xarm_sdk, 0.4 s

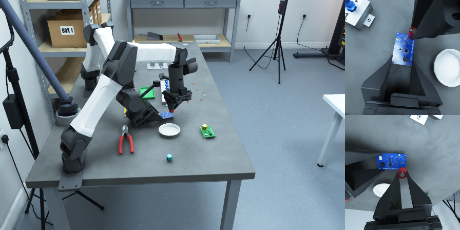R 429 -25 49, 6 -10 -99, 88 48 1, 18. L 373 -28 16, 59 14 -80, 23 -97 0, 44. Camera 282 -1070 667, 12 84 -53, 99 -13 1
right.set_servo_cartesian([428.9, -25.0, 49.3, 179.6, 6.5, 118.6])
right.set_gripper_position(208)
left.set_servo_cartesian([372.6, -28.0, 15.8, -179.7, -37.2, 13.3])
left.set_gripper_position(500)

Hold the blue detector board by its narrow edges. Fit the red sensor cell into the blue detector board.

right.set_servo_cartesian([427.7, -22.7, 47.0, 179.9, 6.6, 117.3])
right.set_gripper_position(94)
left.set_servo_cartesian([372.7, -27.9, 15.8, -179.8, -37.2, 13.5])
left.set_gripper_position(463)
